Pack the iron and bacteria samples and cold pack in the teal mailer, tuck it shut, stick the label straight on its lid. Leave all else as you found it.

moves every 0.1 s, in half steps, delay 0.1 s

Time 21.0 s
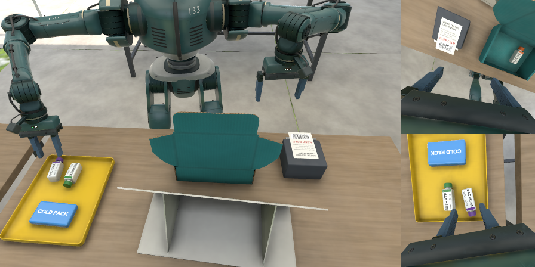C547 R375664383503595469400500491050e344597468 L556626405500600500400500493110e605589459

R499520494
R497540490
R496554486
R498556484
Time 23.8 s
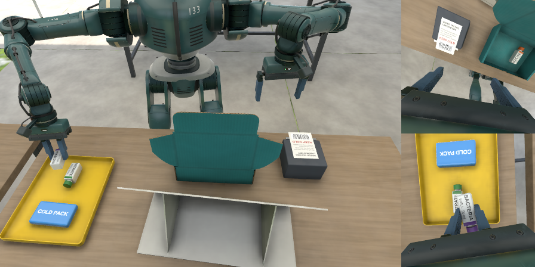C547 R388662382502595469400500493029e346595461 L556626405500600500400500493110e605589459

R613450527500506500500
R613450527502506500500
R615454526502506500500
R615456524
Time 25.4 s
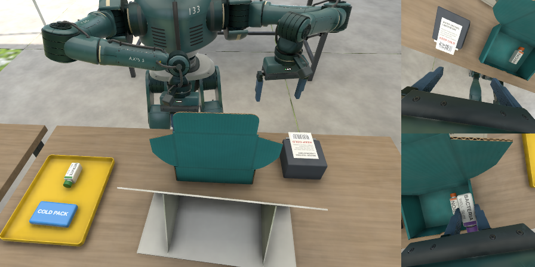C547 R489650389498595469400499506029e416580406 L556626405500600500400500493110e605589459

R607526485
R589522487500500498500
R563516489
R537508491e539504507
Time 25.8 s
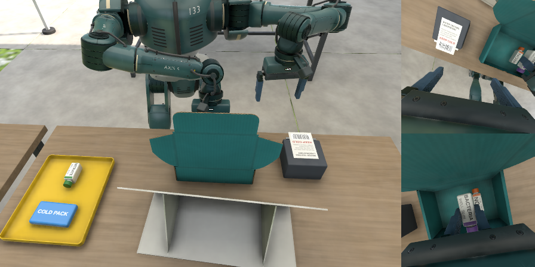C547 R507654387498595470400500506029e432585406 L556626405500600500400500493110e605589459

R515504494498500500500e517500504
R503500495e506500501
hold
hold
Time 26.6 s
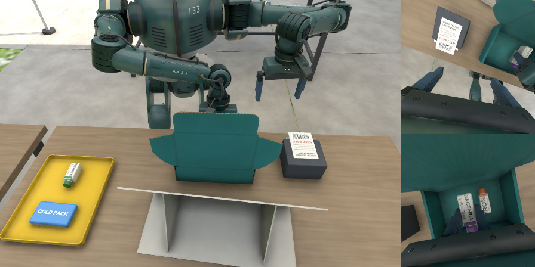C547 R510658385498595469400500506029e438588407 L556626405500600500400500493110e605589459

R500582488e512542500
R500588488
R499568492
R500540498
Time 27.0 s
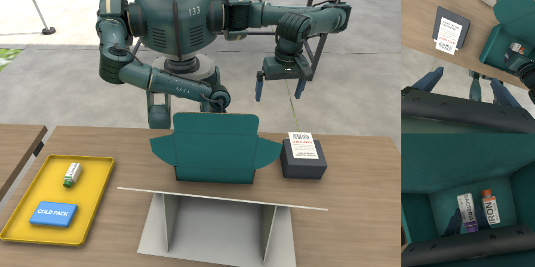C547 R510676383498595469400500506029e441598407 L556626405500600500400500493110e605589459

R500520500
R500512500500500500510
R500506500
hold
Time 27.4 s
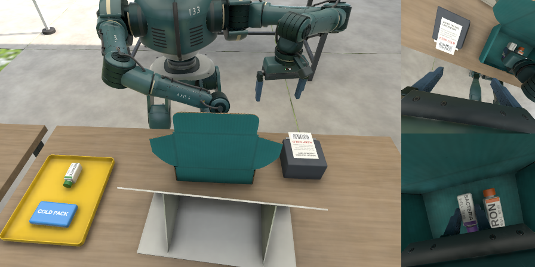C547 R510679383498595469400500506039e441600408 L556626405500600500400500493110e605589459

hold
hold
hold
R500488502
R501474504
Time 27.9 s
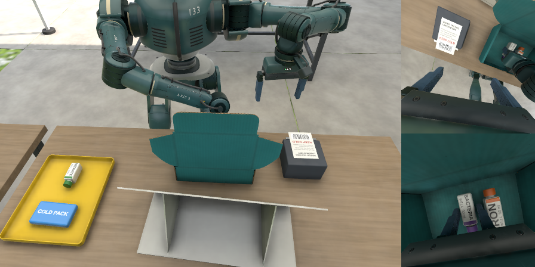C547 R510679383498595469400500506039e441600407 L556626405500600500400500493110e605589459

R499450506
R495430511500502500540e490454497
R482412517500504500540e471442496
R458410520500508500540e453440495
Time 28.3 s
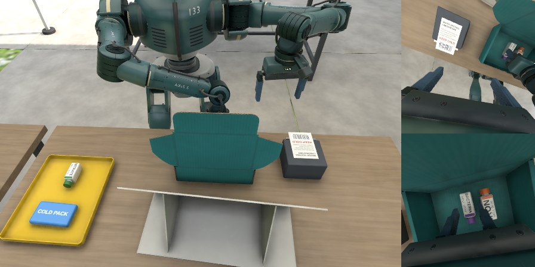C547 R509665386498595469400500507051e438591407 L556626405500600500400500493110e605589459

R420428519500514500540e422448493
R390450522502520500500e400456496
R376462522502522500500e387466502
R372466520502524502500e386470510
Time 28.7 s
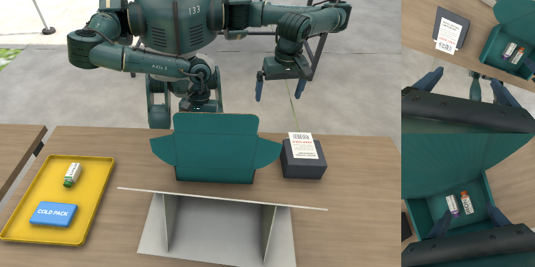C547 R489652390495595469402501520087e418582406 L556626405500600500400500493110e605589459

R371468516500526502500e390470520
R370472510500528502500
R368480496502534502500
R366488482502538500500
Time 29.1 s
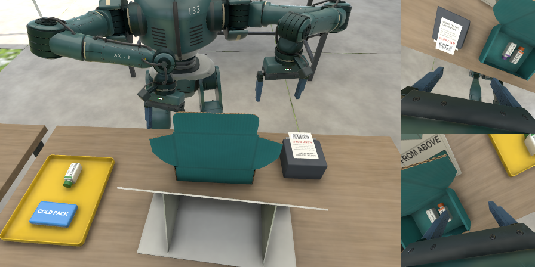C547 R462646392488595471408501539091e395577412 L556626405500600500400500493110e605589459

R370498466502544500500e405502544
R376506453500548502500
R386516437500552502500
R393524428500552500500
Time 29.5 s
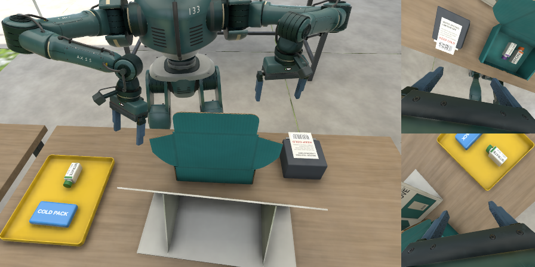C547 R436647382480595477426501567091e378579420 L556626405500600500400500493110e605589459

R402530419500554500500
R409534414500554500500e499518496
R413538409500554502500
R416536407500552500500
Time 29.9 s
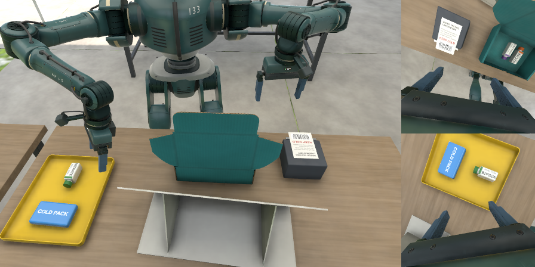C547 R416654364472595487458500591091e376584420 L556626405500600500400500493110e605589459

R418538408500552500500
R421538410498552500500
R430534419498548500500
R440528430498540500500
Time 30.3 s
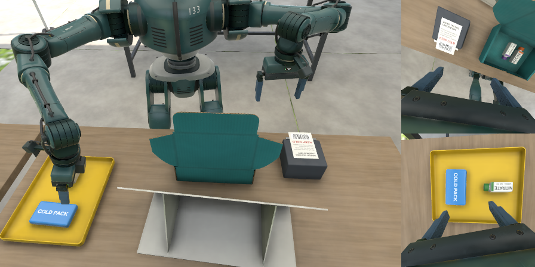C547 R401661348470595498490499600091e381590415 L556626405500600500400500493110e605589459

R459520449498528500500
R475512467498518500500
R490506483
hold
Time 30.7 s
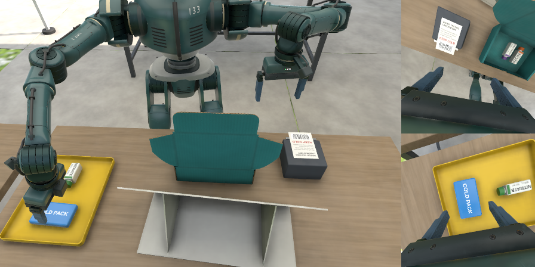C547 R392665339470595504510499600091e393597410 L556626405500600500400500493110e605589459

hold
hold
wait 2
R498506500
R496514501500502500500
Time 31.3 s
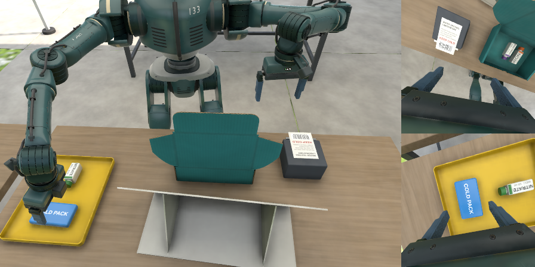C547 R392665339470595503509500600091e393598410 L556626405500600500400500493110e605589459

R492526503
R489538506500502500500
R485546506
R484546504498502500500
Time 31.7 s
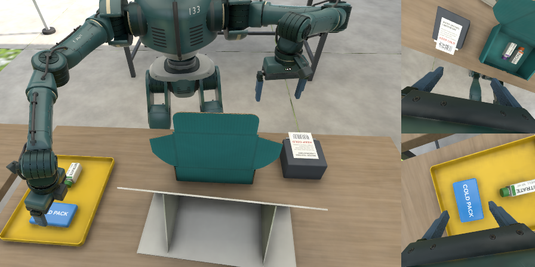C547 R390671340470595503511500599091e392601410 L556626405500600500400500493110e605589459

R486542502
R490534501e508514497
R494522501
R496512501
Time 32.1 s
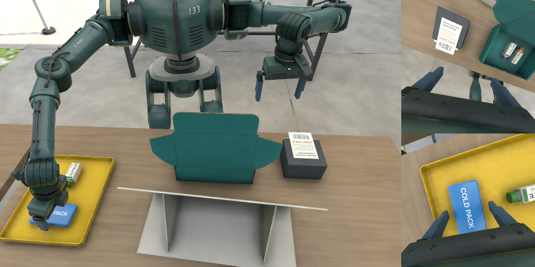C547 R388679340470595503511501599091e393605410 L556626405500600500400500493110e605588459

hold
R500502498
R500500500500500500470
R500500500
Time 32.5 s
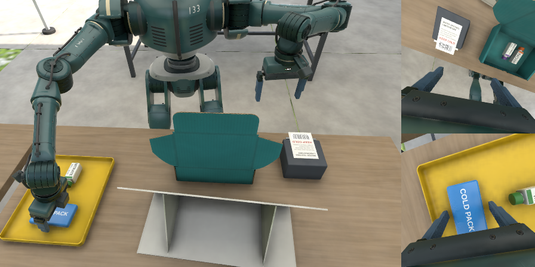C547 R387680340470595503511501599091e393605410 L556626405500600500400500493110e605588459

hold
hold
hold
hold
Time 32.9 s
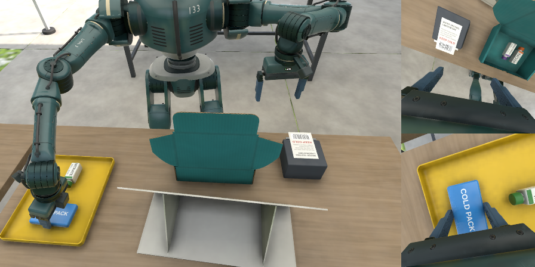C547 R387680340470595503511501599069e393605410 L556626405500600500400500493110e605588459

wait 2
R500492500
R500480500
R500460502
R507446509500498500500
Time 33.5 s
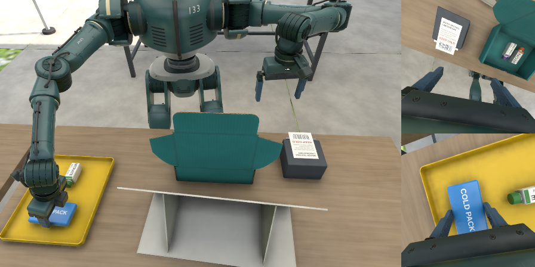C547 R387676341470595503511501599069e392603410 L556626405500600500400500493110e605588459

R525446531500490500500
R542456553502482500500e441450526 Le500500502
R556466571502476500500
R571474585502472500500
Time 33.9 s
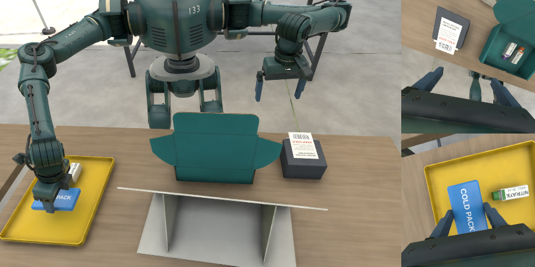C547 R393668348469595500502501600069e383596414 L556626405500600500400500493110e605588459

R578476594502468500500
R578478598502468500500
R578478596502468500500e478474519
R580478594502466502500
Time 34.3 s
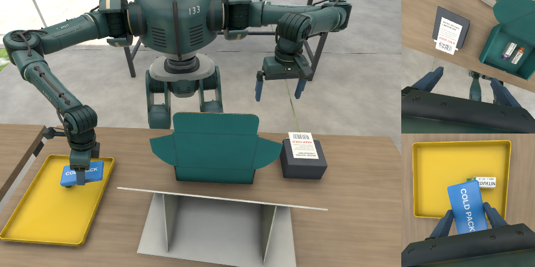C547 R411662370470595492476501597069e373588421 L556626405500600500400500493110e605588459

R582476594502466502500
R586478591502466500500
R591480584502464500500e530484482
R600482577500460500500e548480471
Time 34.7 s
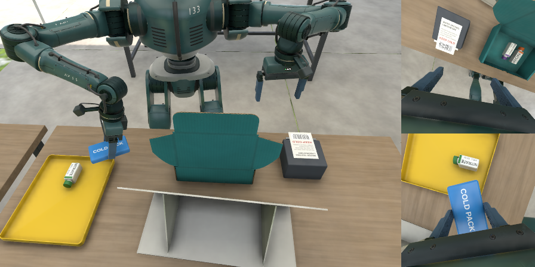C547 R429657388473595485453501588069e375584420 L556626405500600500400500493110e605588459

R608484564500456500500e567482462
R616488550502454500500e583484458
R622492533502452500500
R627494514500450500500
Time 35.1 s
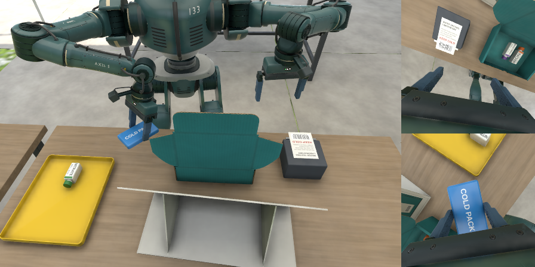C547 R453654399479595477427500568069e392581412 L556626405500600500400500493110e605589459

R629498496500450500500
R629502482500452500500e604506475
R627504472500454498500e599506484
R626506466500454498500e594510491
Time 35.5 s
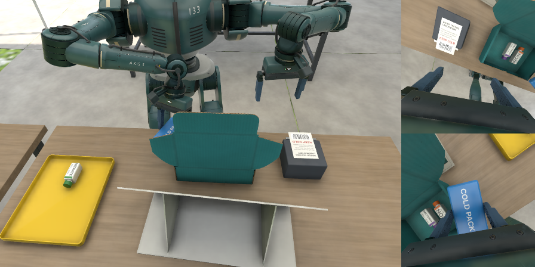C547 R479655396487595471408499539069e414582406 L556626405500600500400500493110e605588459

R618506465500456498500e586516496
R602504467500460498500e571516500
R579502475498468498500e555514502
R552502483498480498500e537508503
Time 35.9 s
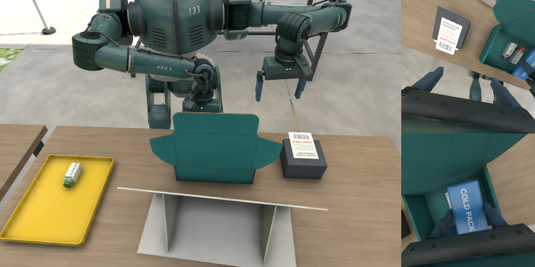C547 R501656390496595469401500511069e430585406 L556626405500600500400500493110e605588459

R529500490500490500500
R511500494500496500500
hold
hold
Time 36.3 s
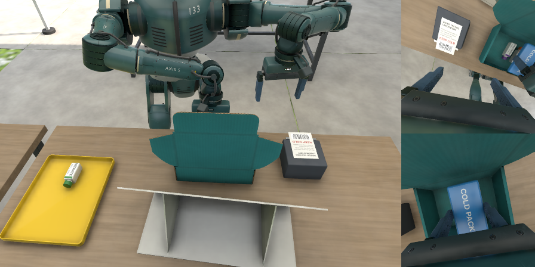C547 R505656389498595469400500506069e433586406 L556626405500600500400500493110e605588459

hold
R498506498
R495514497
R495530493
R497544490
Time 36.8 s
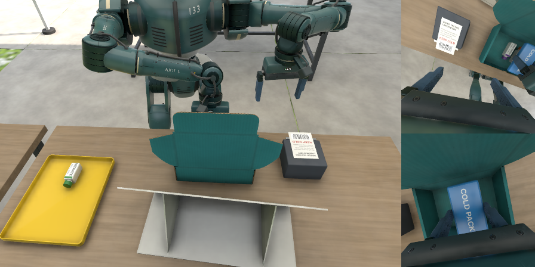C547 R504658389498595469400500507069e432588406 L556626405500600500400500493110e605588459

R498556488
R500556488
R499544494
R500528498
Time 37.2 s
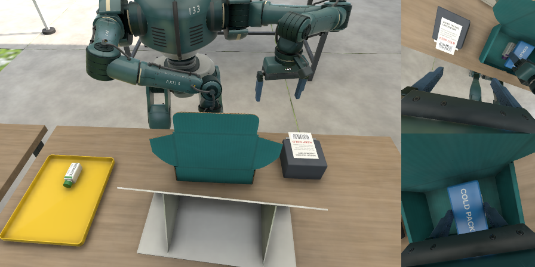C547 R504670386498595469400500507069e433595406 L556626405500600500400500493110e605588459

R500514500
R500510500500500500515
hold
hold
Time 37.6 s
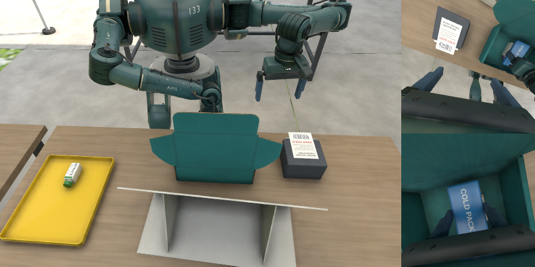C547 R504673386498595469400500507075e434596406 L556626405500600500400500493110e605588459

hold
hold
hold
R500488502e498488500
R501474504e498480500
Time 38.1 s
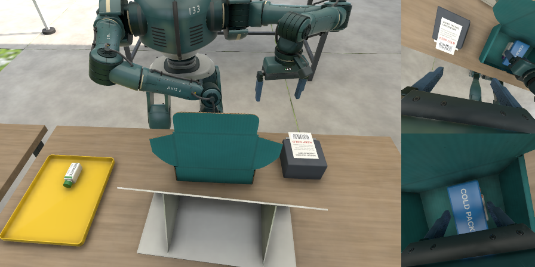C547 R504673386498595469400500507084e434595406 L556626405500600500400500493110e605588459

R499452510e496468501
R500432514e490460501
R500416512e490452503
R501416510e493452505
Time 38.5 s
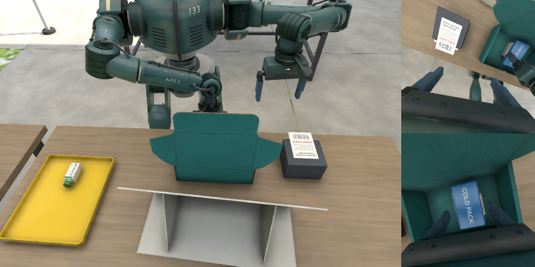C547 R504661388498595469400500506084e432587406 L556626405500600500400500493110e605588459

R501434506
R500458502
R500482500
hold
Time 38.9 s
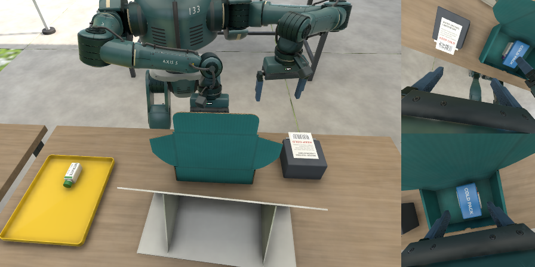C547 R504649389498595469400500507084e431582407 L556626405500600500400500493110e605588459

hold
B499500500
B492502502
B481504505
B474505507
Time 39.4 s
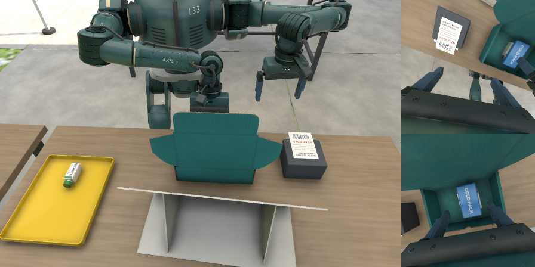C547 R505649391498595469400500506084e432582410 L557626407500600501400500493110e606588463

B479503505
hold
hold
hold
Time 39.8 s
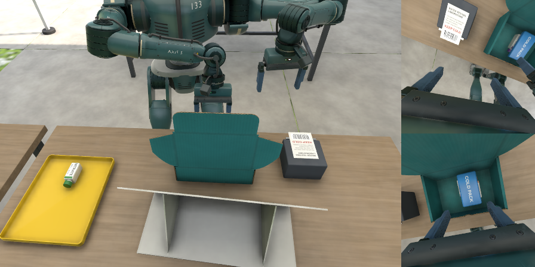C547 R507649399498595469400500505084e434582415 L558626416500600500400500491110e607588470

hold
hold
hold
R489496495500496500460 L496506500503496506460
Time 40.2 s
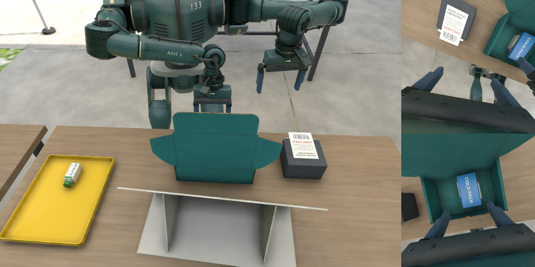C547 R507649398498595469400500505084e433582415 L558626415500600500400500491110e607588470

R475490493500490500460 L488512503508490515460
R452478484500480500460 L479524507516482530460
R431470476502470502464 L471530510522474544460
R412462471502462502500 L462530505525462553460
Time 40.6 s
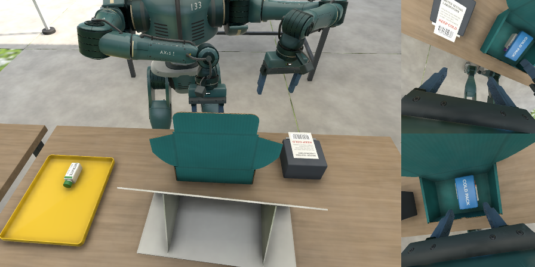C547 R499646396501595469400500495058e422580414 L555630416484598508403486482084e608591471

R399456468502456502500e377484515 L457520493528454561460
R393454465502454500500e371484528 L457508479526450563464
R393454463500452502500 L464496466522446562500
R401456464500448502500 L472484451520444560500
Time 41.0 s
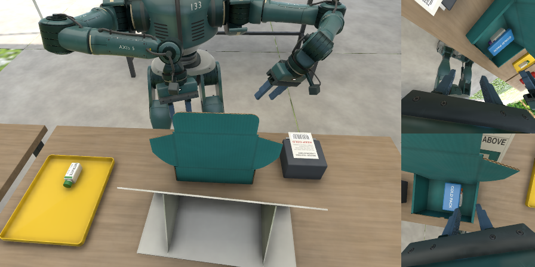C547 R478637389511595472407500464035e395578419 L546633414440579512429455447048e609597476

R413458465502444502500 L482474438517442558500
R431464462502442502500 L494466424515438557500
R451470464502442504500 L507460412513436555500e504510516
R478478467500442504500 L522454404513434555500e503504512
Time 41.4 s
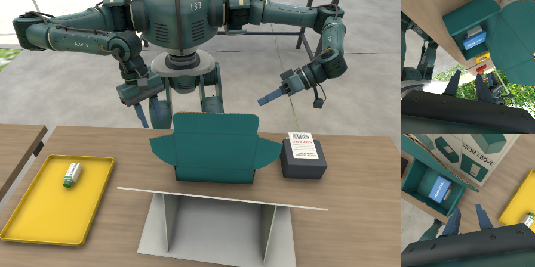C547 R461628381520596479429499430035e382580425 L543627400413548488481444420035e610600479

R496484470500442502500 L537452397513432553500
R513490472500442502500 L551450391512432551500
R523492473500442502500e538502479 L561448390510432549500
R525494477500448502500 L573450392510432549500
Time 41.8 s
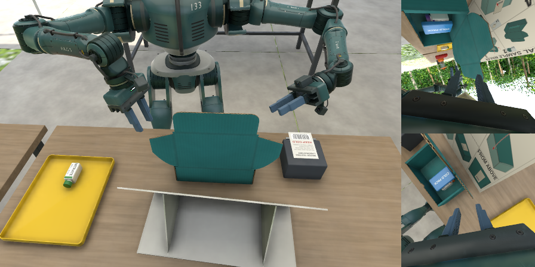C547 R461625375525596490464499407035e387582422 L552616378416517448541456420035e610602480

R522496479500458502500 L582454397512430549500
R514498486500470500500 L588462402516430548500
R509498491500480500500 L591466410518432550500
L591474420520434550500
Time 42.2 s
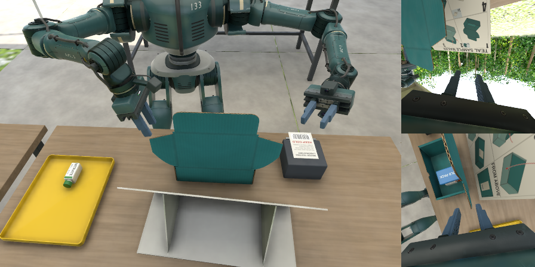C547 R465624372526597497489500401035e392582420 L567609359444501417581482444035e610604478

L588484430522434548500
R500500500 L575496442528436547500e487484459
R500500500500500500500 L563508454532438548500e484476454
L544522468540444549500e482470452
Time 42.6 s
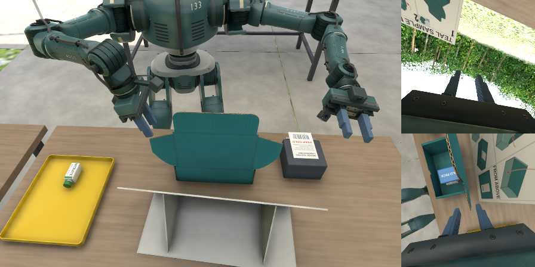C547 R465624371526597498493500400035e393582419 L588606343492508401596526494035e607601469

L528532480544448549500e477470448
L505540495551454550500
L485548510555458550500
L467552524561464549500
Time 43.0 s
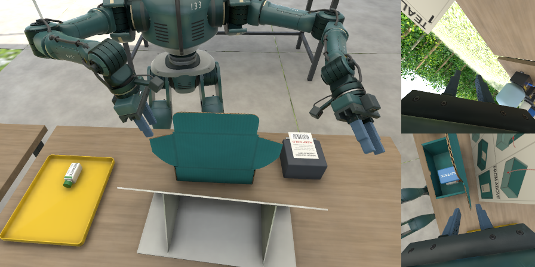C547 R465624371526597498493500400035e393582419 L593613339516537409579551534035e603597461

L450550537563470551500
L438546548565474550500
L428542555565478552500
L421534558565482554500
